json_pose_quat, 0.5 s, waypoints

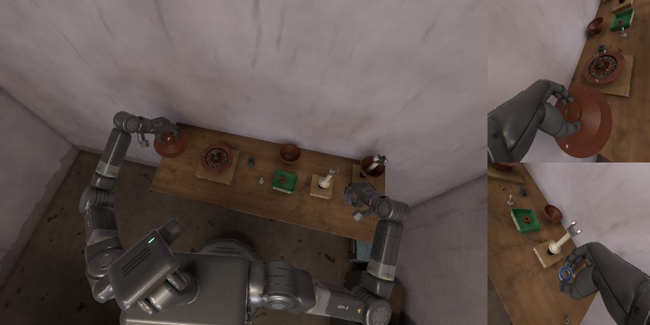R 335 -542 1002, 0 -1 -100, 95 32 0, 27, tips 15 26 124, 24 68 125, 6 68 125, -10 43 56, -22 42 51. L 559 224 1014, 0 0 -100, -57 82 0, 37, tips 16 -20 124, 24 -71 125, 7 -73 125, -10 -43 56, -22 -42 51. Base. Camera 17 -142 1988, 42 3 -91, 6 -100 -1
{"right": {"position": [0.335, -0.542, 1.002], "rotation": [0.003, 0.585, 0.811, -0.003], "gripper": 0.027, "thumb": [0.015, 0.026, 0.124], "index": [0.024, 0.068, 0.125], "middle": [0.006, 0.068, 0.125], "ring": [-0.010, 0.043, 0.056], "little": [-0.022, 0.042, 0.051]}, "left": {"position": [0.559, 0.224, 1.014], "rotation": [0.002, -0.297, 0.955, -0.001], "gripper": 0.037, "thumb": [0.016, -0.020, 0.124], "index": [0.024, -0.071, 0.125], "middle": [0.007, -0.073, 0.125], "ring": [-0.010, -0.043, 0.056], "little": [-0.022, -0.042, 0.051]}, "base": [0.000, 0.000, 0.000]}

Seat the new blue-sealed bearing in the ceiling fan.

{"right": {"position": [0.288, -0.421, 1.002], "rotation": [0.000, 0.563, 0.827, -0.002], "gripper": 0.013, "thumb": [0.018, 0.042, 0.120], "index": [0.023, 0.060, 0.123], "middle": [0.006, 0.060, 0.122], "little": [-0.021, 0.041, 0.052]}, "left": {"position": [0.559, 0.224, 1.015], "gripper": 0.022, "thumb": [0.018, -0.043, 0.118], "index": [0.023, -0.061, 0.122], "middle": [0.006, -0.062, 0.121], "little": [-0.022, -0.042, 0.050]}}
